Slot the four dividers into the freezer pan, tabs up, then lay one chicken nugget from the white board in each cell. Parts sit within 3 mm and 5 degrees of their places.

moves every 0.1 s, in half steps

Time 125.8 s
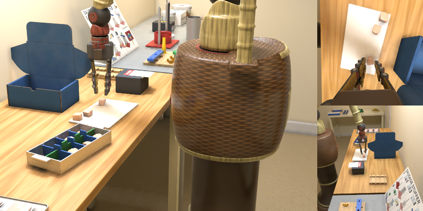C521 R447654692500600499400500509029e485488674

R502514498
hold
R502498500500500500500
hold
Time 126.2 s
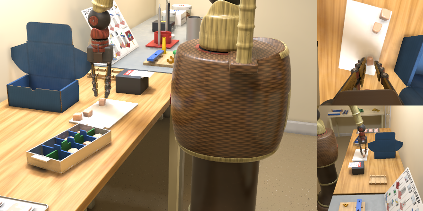C521 R447656691500600500400500509029e484490674

hold
hold
hold
hold
R503496495
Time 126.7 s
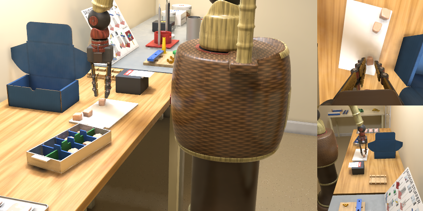C521 R447656692500600500400500509029e484490675

hold
hold
hold
R502506498500502500506
